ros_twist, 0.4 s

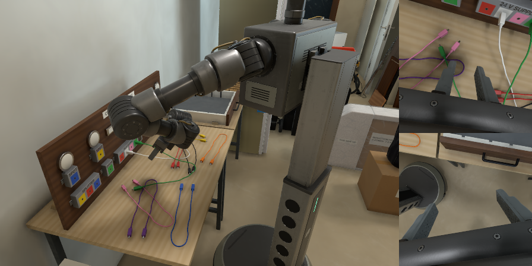R 400 -414 1100, 17 19 -97, 77 -64 0, 101. L 378 399 968, 50 27 -82, 48 -88 0, 33. Base. Camera -375 935 1572, 59 -64 -49, -73 -68 0

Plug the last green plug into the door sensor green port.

right_twist: {linear: {x: 0.000, y: 0.000, z: 0.000}, angular: {x: 0.00, y: 0.00, z: 0.00}}
right_gripper: {position: 0.101}
left_twist: {linear: {x: 0.009, y: 0.072, z: -0.047}, angular: {x: -0.18, y: 0.16, z: 0.98}}
left_gripper: {position: 0.023}
cmd_vel: {linear: {x: 0.000, y: 0.000}, angular: {z: 0.000}}
